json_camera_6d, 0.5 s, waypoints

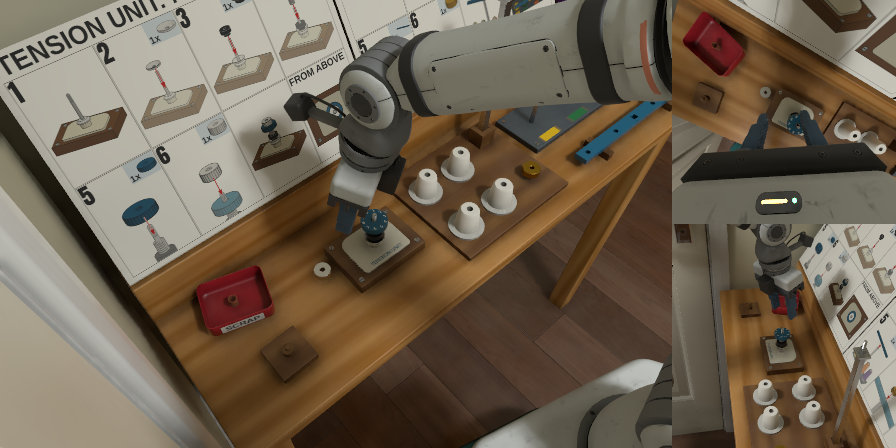R 20 -21 703, -12 50 86, 33 -79 51, 46. Camera 676, -6 -60 -80
{"arm": {"position": [0.020, -0.021, 0.703], "rotation": [-0.936, -0.344, 0.068, 0.329, -0.794, 0.511], "gripper": 0.046}}

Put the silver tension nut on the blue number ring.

{"arm": {"position": [-0.018, 0.002, 0.707], "rotation": [-0.997, -0.012, -0.070, -0.029, -0.828, 0.560], "gripper": 0.046}}
